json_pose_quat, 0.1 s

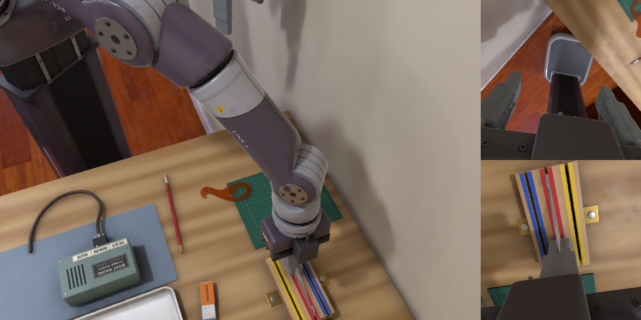R 610 -148 45, 13 -10 -99, -58 -81 0, 1. L 330 120 265, 0 0 -100, 0 -100 0, 94. Camera 684 -431 740, -31 48 -82, 84 55 1
{"right": {"position": [0.610, -0.148, 0.045], "rotation": [0.027, 0.949, -0.304, 0.077], "gripper": 0.001}, "left": {"position": [0.330, 0.120, 0.265], "rotation": [0.000, -1.000, 0.000, 0.001], "gripper": 0.094}}

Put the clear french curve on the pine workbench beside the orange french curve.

{"right": {"position": [0.611, -0.149, 0.060], "rotation": [0.028, 0.949, -0.304, 0.077], "gripper": 0.000}, "left": {"position": [0.329, 0.119, 0.265]}}
